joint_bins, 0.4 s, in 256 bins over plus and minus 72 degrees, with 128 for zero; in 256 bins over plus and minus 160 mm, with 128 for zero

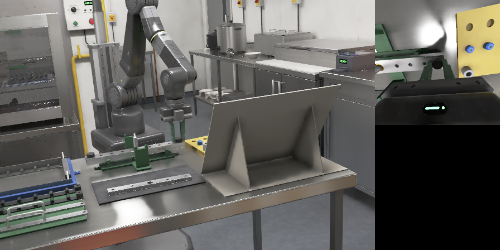R joints -12 33 100 0 47 23, 485 26 62, 0 0 -100, 19 98 0, 26. Torso joints 470. Base. Camera 1858 -686 524, -85 47 -26, 50 86 -8

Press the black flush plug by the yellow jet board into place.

128 127 128 129 129 127 0 128 128 128 128
